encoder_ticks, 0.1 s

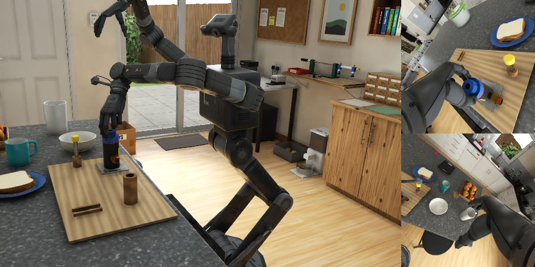R joints 133 33 -74 74 -92 108 -139, 466 -196 473, 0 0 -100, 100 0 0, 96, tips 15 -12 123, 21 106 124, 4 106 125, -13 107 122, -28 104 102. L joints 114 20 -108 84 78 -100 114, 555 150 152, -1 2 -100, -56 -83 -1, 48, tips 15 -15 125, 23 -78 125, 6 -78 125, -10 -41 66, -21 -39 59. Torso joints 304. Base. Camera 776 1403 565, -40 -86 -31, -91 41 3
3560,2420,1206,2886,1002,3280,469,96,15,-12,123,21,106,124,4,106,125,-13,107,122,-28,104,102,3348,2276,816,3002,2939,915,3349,48,15,-15,125,23,-78,125,6,-78,125,-10,-41,66,-21,-39,59,304,0,0,2048

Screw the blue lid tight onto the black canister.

3559,2419,1205,2884,1002,3279,468,96,15,-12,123,21,106,124,4,106,125,-13,107,122,-28,104,102,3350,2366,829,3115,2867,1050,3154,48,15,-15,125,23,-78,125,6,-78,125,-10,-41,65,-21,-39,58,304,0,0,2048
